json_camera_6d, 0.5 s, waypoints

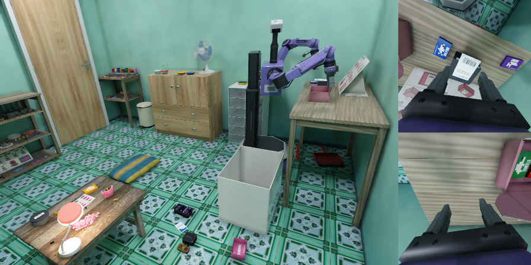R 875 -321 1476, 26 91 33, 30 -40 86, 67. L 1042 -579 1981, 26 90 33, 30 -41 86, 67. Base. Camera 950, -7 -91 -40
{"right": {"position": [0.875, -0.321, 1.476], "rotation": [-0.916, 0.128, 0.379, 0.301, -0.404, 0.864], "gripper": 0.067}, "left": {"position": [1.042, -0.579, 1.981], "rotation": [-0.917, 0.127, 0.379, 0.300, -0.407, 0.863], "gripper": 0.067}, "base": [0.000, 0.000, 0.000]}

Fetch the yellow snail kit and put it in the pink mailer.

{"right": {"position": [0.875, -0.320, 1.476], "rotation": [-0.916, 0.128, 0.379, 0.301, -0.404, 0.864], "gripper": 0.067}, "left": {"position": [1.042, -0.579, 1.981], "rotation": [-0.917, 0.127, 0.379, 0.300, -0.407, 0.863], "gripper": 0.067}, "base": [-0.004, 0.000, -0.045]}
